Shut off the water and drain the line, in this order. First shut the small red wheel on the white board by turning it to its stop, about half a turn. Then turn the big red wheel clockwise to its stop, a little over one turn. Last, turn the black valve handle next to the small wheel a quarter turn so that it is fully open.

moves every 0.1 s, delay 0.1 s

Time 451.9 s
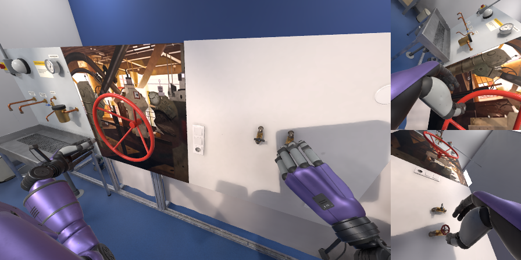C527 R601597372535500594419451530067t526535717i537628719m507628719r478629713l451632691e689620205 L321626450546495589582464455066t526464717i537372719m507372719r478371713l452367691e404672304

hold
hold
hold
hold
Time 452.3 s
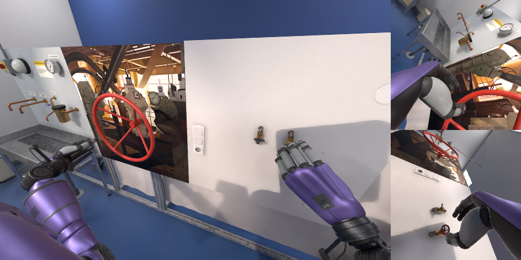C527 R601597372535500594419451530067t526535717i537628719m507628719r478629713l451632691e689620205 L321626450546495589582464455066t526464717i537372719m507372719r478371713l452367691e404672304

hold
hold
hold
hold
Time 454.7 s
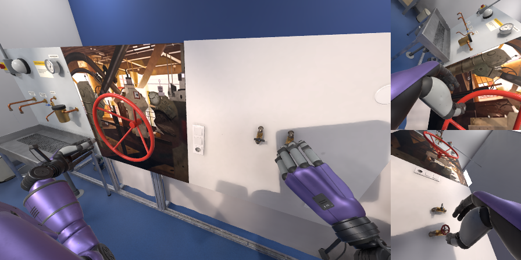C527 R601597372535500594419451530067t526535717i537628719m507628719r478629713l451632691e689620205 L321626450546495589582464455066t526464717i537372719m507372719r478371713l452367691e404672304

hold
hold
hold
hold
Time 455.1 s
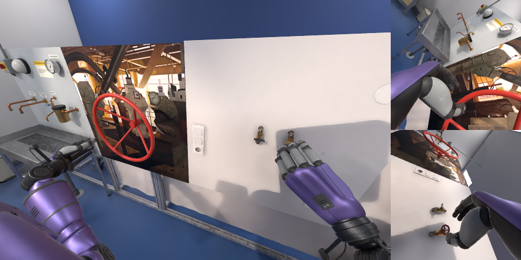C527 R601597372535500594419451530067t526535717i537628719m507628719r478629713l451632691e689620205 L321626450546495589582464455066t526464717i537372719m507372719r478371713l452367691e404672304

hold
hold
hold
hold
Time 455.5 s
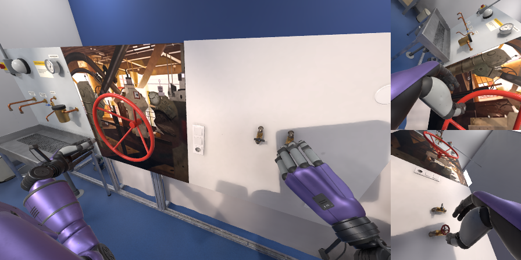C527 R601597372535500594419451530067t526535717i537628719m507628719r478629713l451632691e689620205 L321626450546495589582464455066t526464717i537372719m507372719r478371713l452367691e404672304

hold
hold
hold
hold
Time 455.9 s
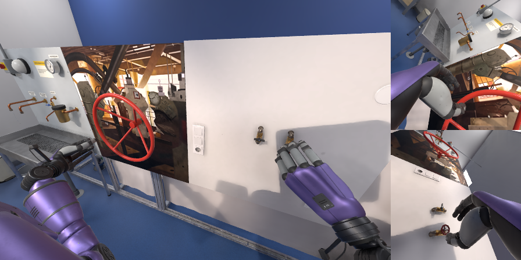C527 R601597372535500594419451530067t526535717i537628719m507628719r478629713l451632691e689620205 L321626450546495589582464455066t526464717i537372719m507372719r478371713l452367691e404672304

hold
hold
hold
R501499503501500501500t500502500i500499500r500497500l500497500
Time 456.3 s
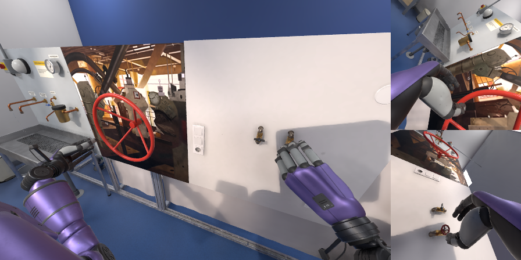C527 R601597372535500594419451530067t526535717i537628719m507628719r478629713l451632691e689620205 L321626450546495589582464455066t526464717i537372719m507372719r478371713l452367691e404672304

R503499509501500502500t500510499i500495500m500498500
R505500517501500502500t500502500i500499500m500499500
R507501522501500503500t500510498i500495499m500496499
R508500524t500497501i501500500m500498500
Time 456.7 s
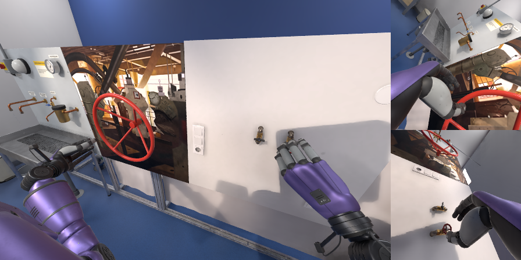C527 R603598378535500594420448530059t526541717i537626719m507627719r478626713l451630691e688622207 L321626450546496589582464455066t526464717i537372719m507372719r478371713l452367691e404672304

R508499522t500504500i500497500m500499500e494506520
R507499518t500495501i500501501m500500501e496503518
R505500514e495503515
R503498509e495504512
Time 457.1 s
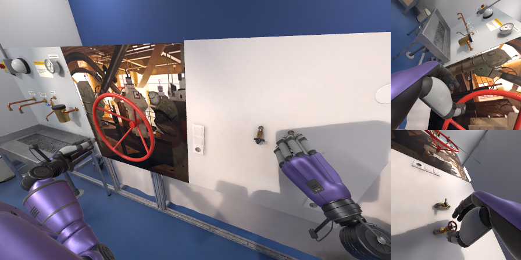C528 R606598388535500594421447530058t526540717i537624720m507625719r478626713l451629691e685624214 L321626450546496589582464455066t526464717i537372719m507372719r478371713l452367691e404672304

R503499504i500501500e496503509 L499499498
Re497503507
R500499499
hold
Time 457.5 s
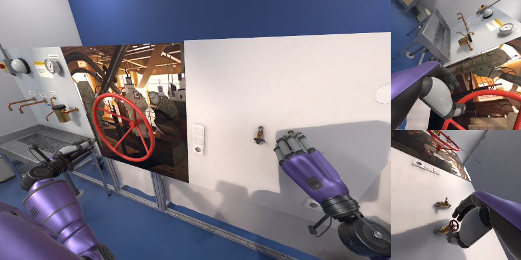C527 R607598390535500594421447530060t526539717i537625720m507625719r478626713l451629691e685624215 L321626450546495589582464455066t526464717i537372719m507372719r478371713l452367691e404672304

Rt500503500i500495500m500495500r500496500l500496500
Rt500511500i500487500m500488500r500488500l500489500
Rt500511500i500487500m500487500r500488500l500488500
Rt500510501i500487500m500487500r500488500l501488500
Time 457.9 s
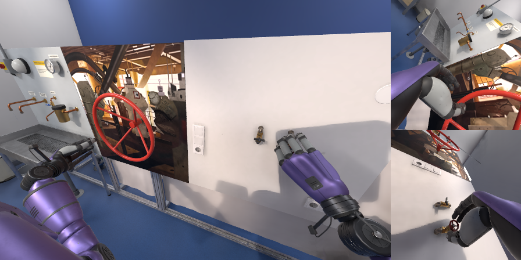C527 R607598390535500594421447530042t527546718i537614720m507615720r478616713l451620692e685624215 L321626450546495589582464455066t526464717i537372719m507372719r478371713l452367691e404672304

Rt500501499i500499499m500500499r500494500l501494500
Rt501513496i499494497m500500498
Rt502526491i499489495m500498497
Rt503532490i499485495m500494497
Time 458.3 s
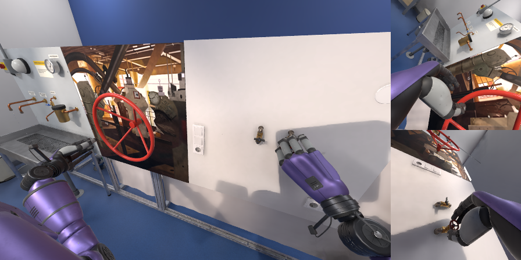C528 R607598390535500594421447530038t527548717i537612719m507612718r478610713l452614692e685624214 L321626450546495589582464455066t526464717i537372719m507372719r478371713l452367691e404672304

hold
Rt502530491i499482495m500493498r500498500l500498500
hold
hold
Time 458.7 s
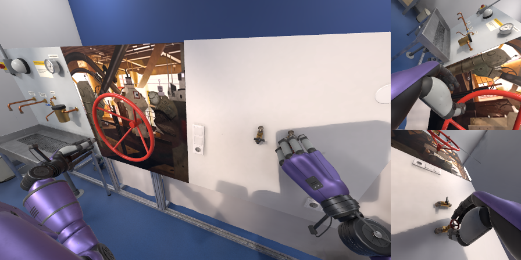C528 R608598390535500594421447530034t527551716i536612719m507611718r478609713l452613691e685624214 L321626449546496589582464455066t526464717i537372719m507372719r478371713l452367691e404672304

hold
hold
hold
hold
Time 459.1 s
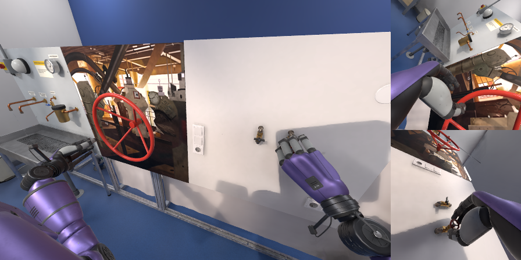C528 R607598390535501594421447530034t527550716i536612719m507611718r478608713l452612691e685624214 L321626449546496589582464455066t526464717i537372719m507372719r478371713l452367691e404672304

hold
hold
hold
hold
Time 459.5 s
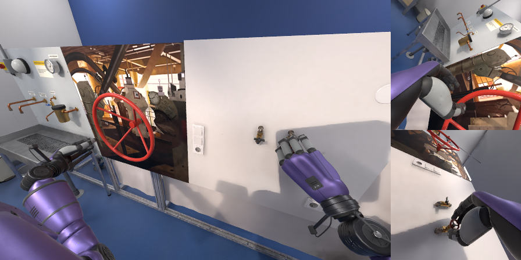C528 R607598390535501594421447530034t527550716i536612719m507611718r478608713l452612691e685624214 L321626449546496589582464455066t526464717i537372719m507372719r478371713l452367691e404672304

R497497497502500503500
R498498497503500506500
R498498497505500511500e477530502
R497497497508500517500
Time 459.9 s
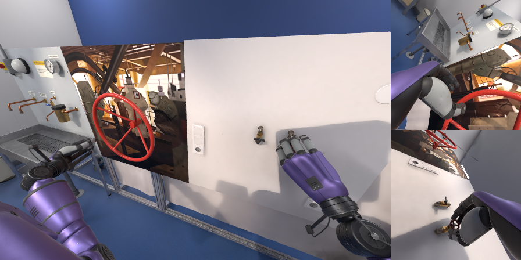C528 R608598390534501594426438527034t524551716i537611719m507611718r478608713l452612691e681631213 L321626449546495589582464455066t526464717i537372719m507372719r478371713l452367691e404672304

R497497497510501522500e457549504
R497497497511501525500
R497496497511502526500
R497496497511502526500e453539515
